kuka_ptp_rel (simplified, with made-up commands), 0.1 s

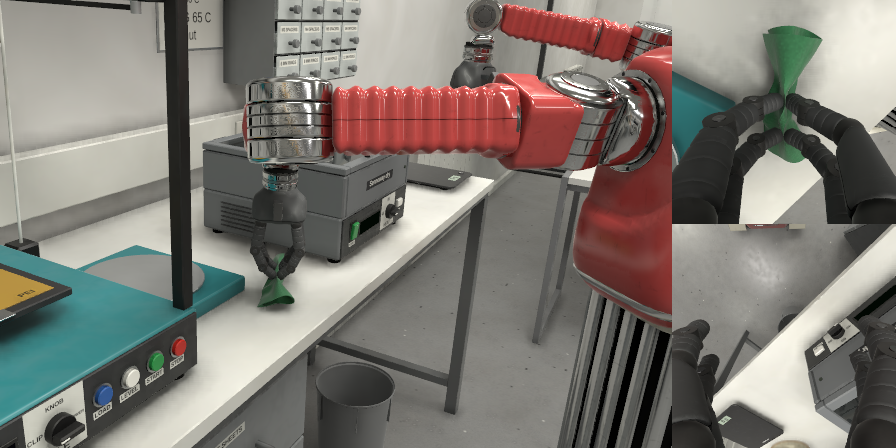R joints 104 -4 -87 61 99 -97 -24, 535 98 1101, 0 0 -100, 0 100 0, 126, tips 18 -74 147, 18 74 147, -18 74 147, -18 -74 147. L joints 108 90 -120 106 -94 76 -89, 374 534 898, 0 0 -100, -28 -96 0, 0, tips 18 8 148, 18 -8 148, -18 -8 147, -18 8 146. Torso joints 456. Camera -640 769 1349, 90 -30 -33, -30 -95 6

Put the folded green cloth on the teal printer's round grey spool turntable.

L: PTP_REL {A1 0.67, A2 -0.09, A3 1.47, A4 -0.56, A5 0.15, A6 2.40, A7 -1.54}
L: GRIP(0.5)
